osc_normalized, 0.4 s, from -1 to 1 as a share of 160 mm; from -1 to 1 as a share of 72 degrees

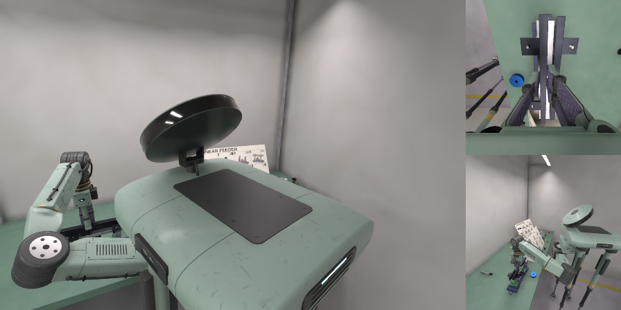R 581 183 1018, 0 0 -100, 97 -26 0, 12. Base. Camera -350 326 1580, 69 -64 -33, -67 -74 3

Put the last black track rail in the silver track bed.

[-0.008, 0.001, -0.015, 0.000, 0.000, 0.000, 1.00, 0.000, 0.000, 0.000]
